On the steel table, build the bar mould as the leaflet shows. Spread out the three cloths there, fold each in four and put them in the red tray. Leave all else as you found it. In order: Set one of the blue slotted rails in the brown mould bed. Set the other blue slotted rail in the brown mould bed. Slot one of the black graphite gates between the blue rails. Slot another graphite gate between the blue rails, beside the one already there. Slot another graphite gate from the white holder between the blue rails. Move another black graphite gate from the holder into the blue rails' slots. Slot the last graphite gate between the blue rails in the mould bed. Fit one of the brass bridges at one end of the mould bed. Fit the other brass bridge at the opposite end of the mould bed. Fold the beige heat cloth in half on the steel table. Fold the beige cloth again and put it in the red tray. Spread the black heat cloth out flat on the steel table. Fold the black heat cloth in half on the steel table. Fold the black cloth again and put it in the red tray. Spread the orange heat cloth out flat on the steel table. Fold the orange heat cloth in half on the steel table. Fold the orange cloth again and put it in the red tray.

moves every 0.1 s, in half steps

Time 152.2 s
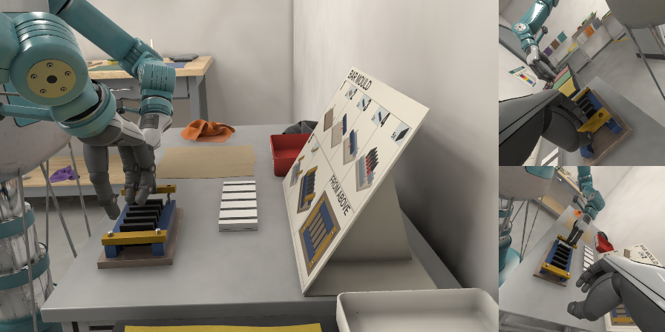C519 R453553380500600500532500595030t515524625i521569625m504569626e391484319 L445572441501599486495514599015t515468624i521438625m504438625e422524539

L498502499
L499502498499502498500
L499502498
L500502500
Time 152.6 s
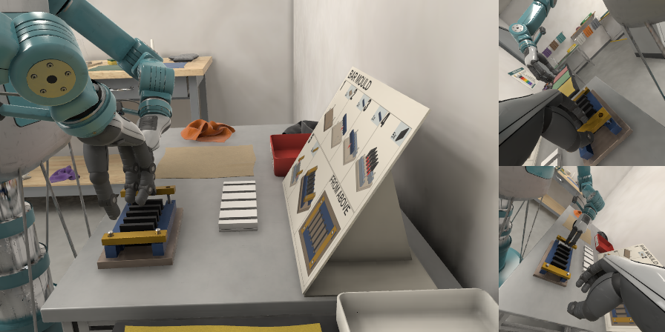C519 R453553380500600500532500595030t515524625i521569625m504569626e391484319 L445573441502599486496514599015t515468624i521438625m504438625e422524539

L500502500
L500504500
L500504500
hold
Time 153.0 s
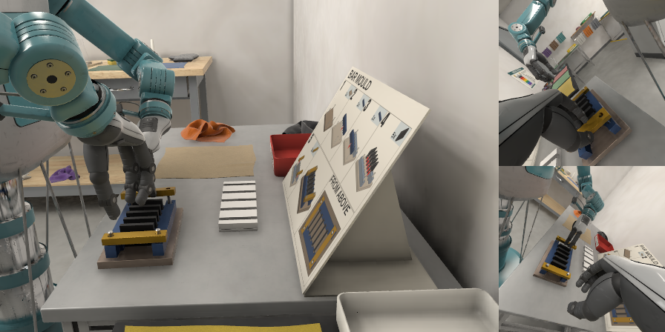C519 R453553380500600500532500595030t515524625i521569625m504569626e391484319 L445574441502599486496514599015t515468624i521438625m504438625e422524539

L500502500
L500504500
L500504500
L500504500
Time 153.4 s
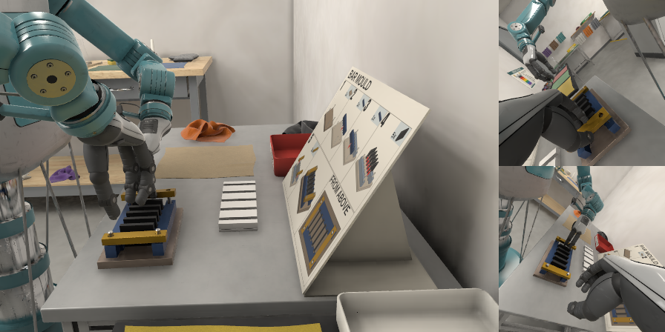C519 R453553380500600500532500595030t515524625i521569625m504569626e391484319 L445575441502599486496514599015t515468624i521438625m504438625e422525539

L500504500
hold
hold
hold
Lt499511500i500501500m500501500
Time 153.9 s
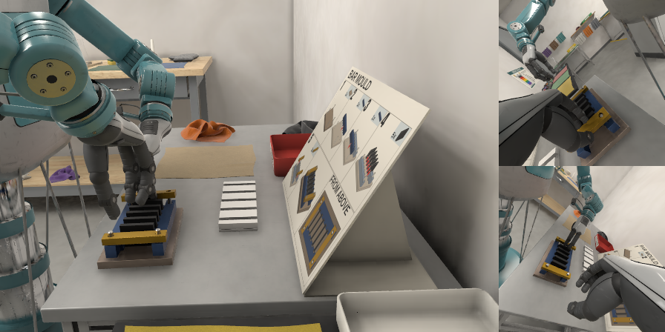C519 R453553380500600500532500595030t515524625i521569625m504569626e391484319 L445575441502599486496514599015t515468624i521438625m504438625e422525539

Li500501500m500501500
Lt499512500i500499500m500499500
L501502502t499512500i500500499m500499500
Lt499504500i500501500
